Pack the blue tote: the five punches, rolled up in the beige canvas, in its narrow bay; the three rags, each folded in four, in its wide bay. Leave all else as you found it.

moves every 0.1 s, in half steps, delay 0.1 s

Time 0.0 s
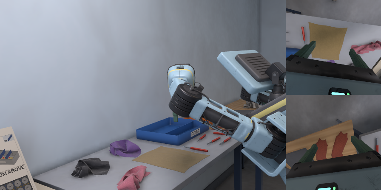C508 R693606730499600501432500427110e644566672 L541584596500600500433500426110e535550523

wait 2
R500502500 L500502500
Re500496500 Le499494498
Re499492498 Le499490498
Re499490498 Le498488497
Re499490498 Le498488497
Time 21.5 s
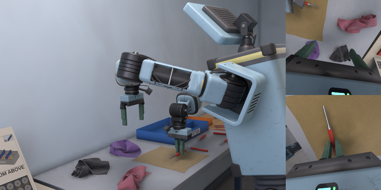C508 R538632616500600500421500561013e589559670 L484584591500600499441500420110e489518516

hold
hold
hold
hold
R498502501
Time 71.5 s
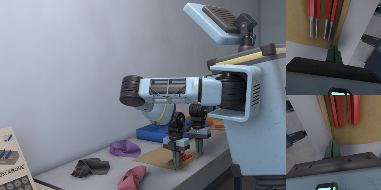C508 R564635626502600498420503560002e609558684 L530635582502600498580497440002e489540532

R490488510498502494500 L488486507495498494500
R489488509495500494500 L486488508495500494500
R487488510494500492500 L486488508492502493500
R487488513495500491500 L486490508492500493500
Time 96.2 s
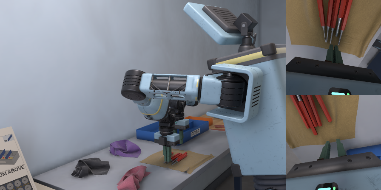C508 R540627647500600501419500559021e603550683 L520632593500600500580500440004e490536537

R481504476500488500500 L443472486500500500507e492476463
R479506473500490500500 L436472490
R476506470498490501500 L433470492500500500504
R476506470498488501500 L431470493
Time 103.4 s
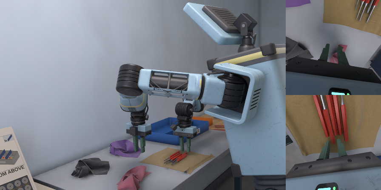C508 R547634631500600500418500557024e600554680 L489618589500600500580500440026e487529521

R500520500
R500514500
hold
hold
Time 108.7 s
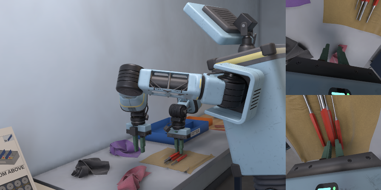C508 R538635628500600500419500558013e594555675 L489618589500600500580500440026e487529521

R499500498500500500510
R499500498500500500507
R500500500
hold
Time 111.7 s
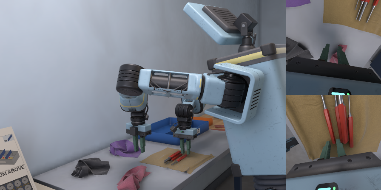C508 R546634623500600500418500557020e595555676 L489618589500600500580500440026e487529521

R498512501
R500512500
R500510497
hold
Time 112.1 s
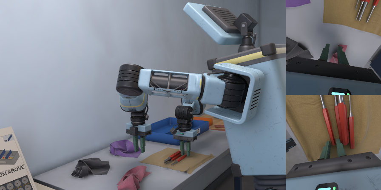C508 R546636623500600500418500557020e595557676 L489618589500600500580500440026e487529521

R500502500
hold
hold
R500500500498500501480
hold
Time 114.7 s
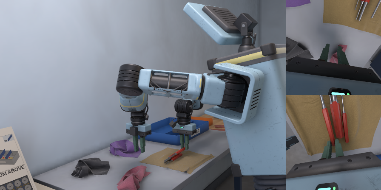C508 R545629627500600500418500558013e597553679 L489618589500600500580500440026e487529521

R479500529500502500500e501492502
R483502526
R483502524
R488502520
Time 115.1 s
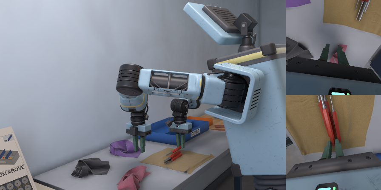C508 R541629633500600500419500559013e598551679 L489618589500600500580500440026e487529521

R491500512
R497502505
R500506500
R500510500
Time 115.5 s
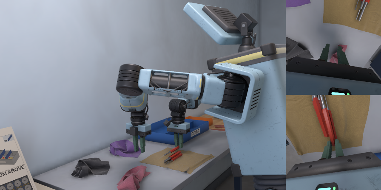C508 R539630636500600500419500559013e598552679 L489618589500600500580500440026e487529521

R500514500
R500516500
R500514500
R500508500
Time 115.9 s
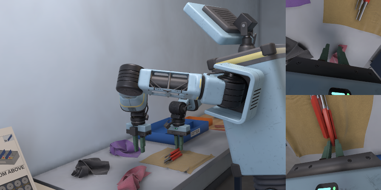C508 R539633636500600500419500559013e598553679 L489618589500600500580500440026e487529521

hold
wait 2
R499502498
R500504497
R502506499
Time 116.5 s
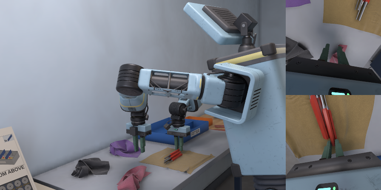C508 R539634636500600500419500559013e598554678 L489618589500600500580500440026e487529521

R500504500499498498500
R500502500
R500498500500500500500
hold
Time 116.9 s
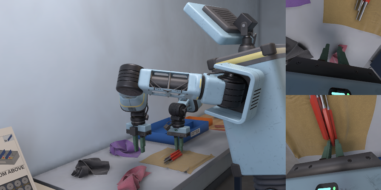C508 R539634635500600500419500558013e598555678 L489618589500600500580500440026e487529521

hold
hold
R500500500
hold
R500500500500500500507
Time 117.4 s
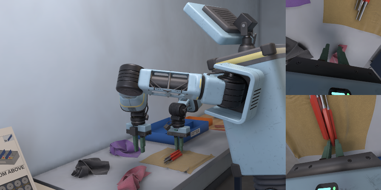C508 R539634636500600500419500558013e598555678 L489618589500600500580500440026e487529521

hold
R500500500500500500510
R500500500500500500507
hold
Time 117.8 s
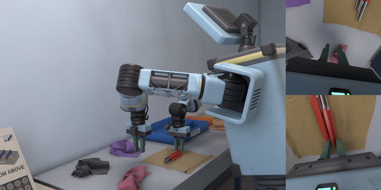C508 R539634636500600500419500558023e598555678 L489618589500600500580500440026e487529521

hold
hold
hold
R502486503 L501504507
R505474506 L502510516
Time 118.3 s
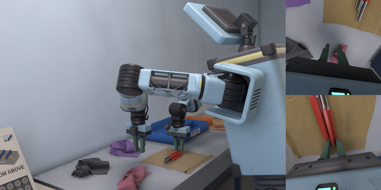C508 R539634636500600500419500558020e598555678 L489618589500600500580500440026e487529521

R505474506 L502512522
R503484508 L503512523
R497490512 L503514526
R492496519500502500500 L504516530500500500497
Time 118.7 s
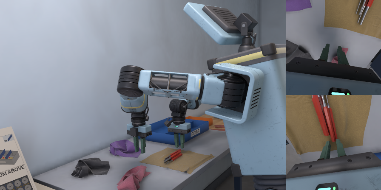C508 R540630637500600500419500558020e599552680 L489620593500600500580500440026e488531525

R482502529 L507518535
R474504538 L510516538
R467504542500502500500 L508518539
R463502544 L508518539
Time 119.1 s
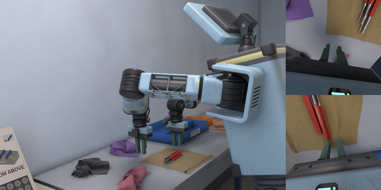C508 R536629643500600500419500559020e600552680 L491624601500600500580500440023e489534533

R463502544 L508520537
R465504540 L508520532500500500497
R472504529500502500500 L506518523
R479506522 L504520518
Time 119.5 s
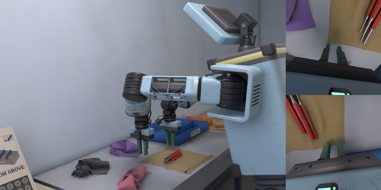C508 R529630652500600500420500560020e597553678 L492628609500600500580500440020e491539541

R487510513 L503520510
R492514506 L501520504
R495520504 L500520503
R497522502 L498518501
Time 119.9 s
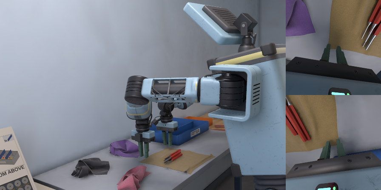C508 R525632656500600500420500560020e596555677 L493633611500600500580500440020e493542544

R498514501 L500512500
hold
hold
R498506501 L498504501
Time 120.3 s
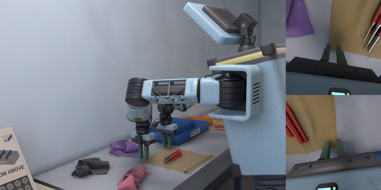C508 R525635656500600500420500560020e595556676 L493635612500600500580500440020e493544544

R497512502 L497510502
R497514502 L495512504502500499500
R497510502 L494510502
L496506501
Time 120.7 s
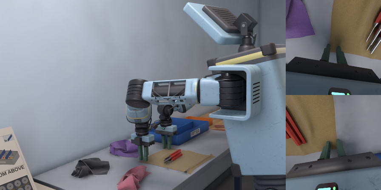C508 R524637656500600500420500560020e595557675 L492637612500600500580500440020e493545545

R500502500
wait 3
L500502500
hold
L500502500
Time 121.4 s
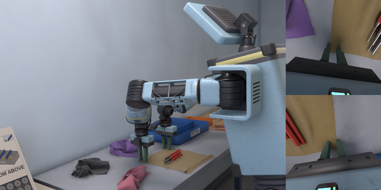C508 R524638656500600500420500560020e594558675 L492638612500600500580500440020e493546545

L500502500
hold
L500502500
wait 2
R500502500500500500490 L500502500500500500490
R502502499
R503502498500500500496 L502502499500500500492
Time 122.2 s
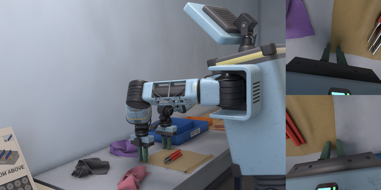C508 R524638656500600500420500560012e594558675 L492638612500600500580500440017e493546545

R503502498 L503502498
R503502498500500500497 L505502496500500500497
R505502496 L506502495
R505502496 L506502495
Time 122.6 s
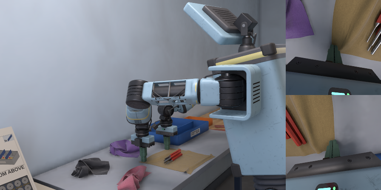C508 R525638656500600500420500560000e595558676 L492638612500600500580500440000e493546545

R505502496
L500502497
L500504497
hold
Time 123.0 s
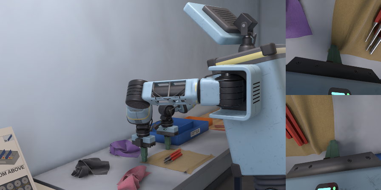C508 R526638655500600500420500560000e595558676 L493638611500600501580500440000e493546544

hold
R501492502500490500500 L499494498500512500500
R501486502500478500500 L498484497498522501500
R498482501500474500500 L498480497498526501500
R500486500500472500507 L499484498500528500507
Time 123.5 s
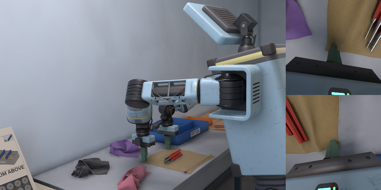C508 R526636655500600500416500554000e596557677 L493637611500600500575500434000e493545544

R500494500499470498500 L498492501500530500500
R500498500499466498505 L498498501500534500508
R500500500500464500500 L500502500500536500500
R501500502500464500504 L500500500500536500510
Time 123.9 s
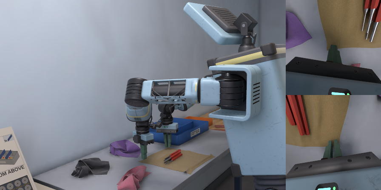C508 R526634655500600500406501533006e596556677 L493634611500600500557500418000e492544543

R500500500500464500500 L500500500500536500500
R500502500500464500503 L498500501500536500506
R500502500500464500500 L500502500500534500500
R500500500500464500503 L500502500500534500503
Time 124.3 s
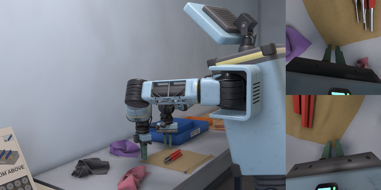C508 R526634655500600500400500506013e596556677 L493634611500600500533500405014e492545543

R500500500498466501500 L501500502500536500500
R500500500498466501504 L501500502500536500503
R501500502500464500500 L501500502500536500500
R500500500500464500503 L500500500500536500504
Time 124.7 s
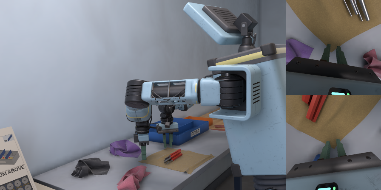C508 R526634655500600499402500479020e596555677 L493634611500600500506500400020e492545543

R500500500500464500500 L500500500500534500500
R500500500500464500504 L500502500500536500503e501496504
R500500500500464500500 L501502502500536500500
R500502500500464500503 L501500502500536500504
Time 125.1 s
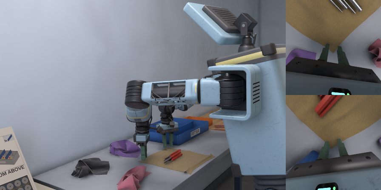C508 R526634655500600500412500453027e596555677 L493635611500600500479500402027e492545543

R500500500500464500500 L501500502500536500500
R500500500500464500504 L501500502501536502503
R501500502500464500500 L502500503501536502500
R501500502500468500500 L502500503500532500500
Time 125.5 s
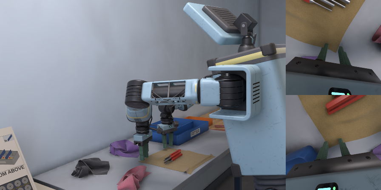C508 R526634655500600500428500431035e596555677 L493635611500600500453500412034e492545543

R500500500500480500500 L501500502500520500500
hold
hold
hold
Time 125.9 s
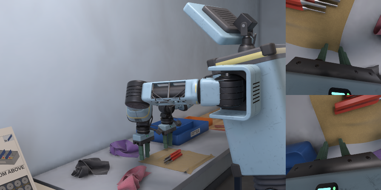C508 R526634655500600500440500420034e596555677 L493635612500600500440500420034e492546543

R497504502 L495504504
R494510505 L493508508
R492512506 L493510508
R492510509 L493510508
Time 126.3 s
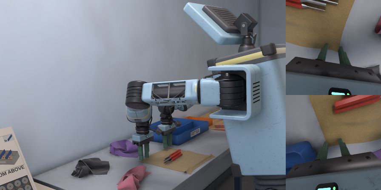C508 R526635656500600500440500420034e595556676 L493635612500600500440500420034e493547544

R491508507 L493510508
R492508506502500499500 L493510508497500500500
R495506504
hold
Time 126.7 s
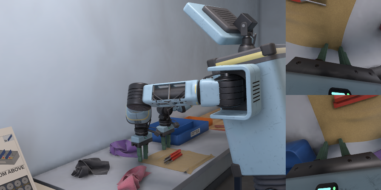C508 R524637658500600500440500420034e594557675 L491638614500600499440499420034e494549546

hold
hold
hold
R500502500 L498502501
R500504500 L498504501
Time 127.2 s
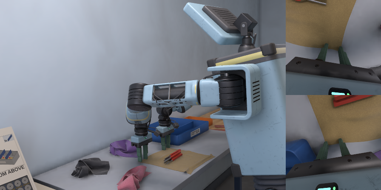C508 R524638658501600500440501420035e594557675 L491638614500600499440499420034e494549546

R500506500 L501506502
L500506500
L500508500
R500504500
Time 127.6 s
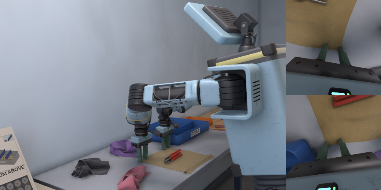C508 R523638658500600500440500420034e594557675 L491638615500600499440499420034e494549547

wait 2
R499504498500500500490 L501506502500500500492
R495504494 L504504505
R494504492500500500490 L506504508500500500490
R494504492 L506504508
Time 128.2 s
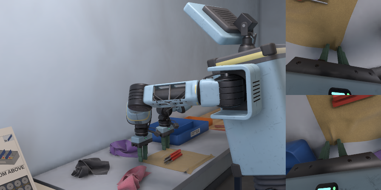C508 R523638657500600500440500420024e593557674 L491638615500600499440499420026e495549547

R495502494500500500491 L505504506500498500493
R494504492 L505504506
R496504495502500499495 L504504505500500500495
R498504497 L502504503500500500495
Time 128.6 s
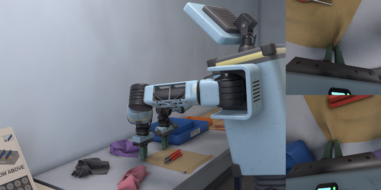C508 R522638656500600500440500420008e592558673 L492638617500600499440499420010e495550548

R499504498 L501504502
hold
hold
L500506500
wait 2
R502494499501500504500 L502496499502502503500
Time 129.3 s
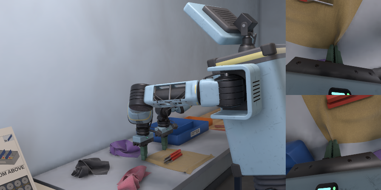C508 R522638655500600501440501420002e591558673 L493638617499600500440499420003e495550549

R503486498505500509500 L505486496506502508500
R506480498507500512500 L506478495509500511500
R508478494507500512500 L508478494510500510500
R511480494507500509500 L508480491507500509500
